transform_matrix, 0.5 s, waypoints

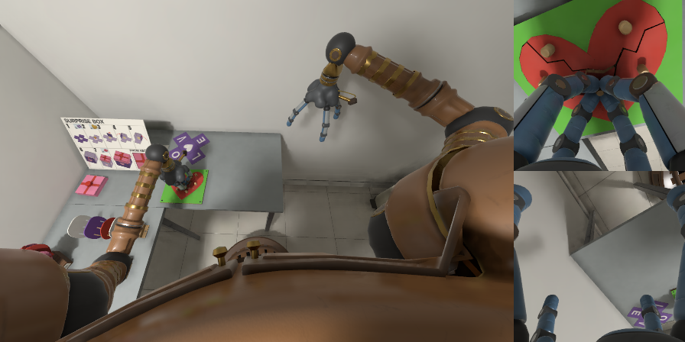R 611 -372 1129, 0 0 -100, 0 100 0, 195, tips 0 -110 179, 109 0 179, 0 109 179, -109 0 179. L 563 302 837, 1 1 -100, 21 -98 -1, 7, tips 0 14 179, 13 0 179, -1 -13 179, -14 1 180. Base. Camera 100 -14 1686, 47 -9 -88, -19 -98 0
right matrix: -1.000 0.000 -0.003 0.611 0.000 1.000 0.002 -0.372 0.003 0.002 -1.000 1.129; gripper: 0.195; thumb: 0.000 -0.110 0.179; index: 0.109 0.000 0.179; middle: 0.000 0.109 0.179; ring: -0.109 0.000 0.179
left matrix: 0.977 0.214 0.005 0.563 0.214 -0.977 0.007 0.302 0.007 -0.006 -1.000 0.837; gripper: 0.007; thumb: 0.000 0.014 0.179; index: 0.013 0.000 0.179; middle: -0.001 -0.013 0.179; ring: -0.014 0.001 0.180
base: 0.000 0.000 0.000

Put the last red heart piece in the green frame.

right matrix: -1.000 0.000 -0.002 0.611 0.000 1.000 0.002 -0.372 0.002 0.002 -1.000 1.129
left matrix: 0.977 0.214 0.002 0.560 0.214 -0.977 0.002 0.298 0.002 -0.001 -1.000 0.836; gripper: 0.000; thumb: 0.000 0.008 0.176; index: 0.008 0.000 0.176; middle: -0.001 -0.006 0.176; ring: -0.005 0.000 0.175
